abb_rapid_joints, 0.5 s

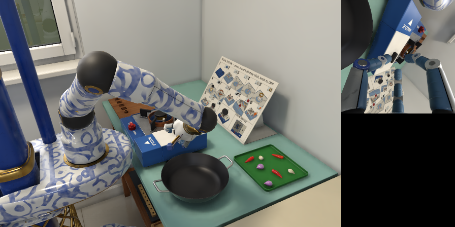R joints 82 47 56 113 6 65 -121, 385 -73 171, -2 78 -63, 0 63 78, 33, tips 0 -24 146, 21 12 146, -21 12 147. Torso joints 525. Base. Camera 55 -857 738, 32 81 -50, 92 -39 -5
MoveAbsJ [82.2,47.2,56.3,112.8,6.4,65.2,-121.3], vmax, fine, tool0;
g_MoveTo 32.5;
Set_thumb [0.0,-24.2,146.4];
Set_index [21.2,11.9,146.3];
Set_middle [-21.1,12.0,146.5];
Set_torso [524.8];
Set_base [0.0,0.0,0.0];

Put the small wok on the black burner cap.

MoveAbsJ [82.1,47.2,56.3,112.8,6.4,65.1,-121.3], vmax, fine, tool0;
Set_thumb [0.0,-24.2,146.2];
Set_index [21.5,12.0,146.4];
Set_middle [-21.4,12.1,146.6];
Set_base [-0.1,-115.1,-0.1];
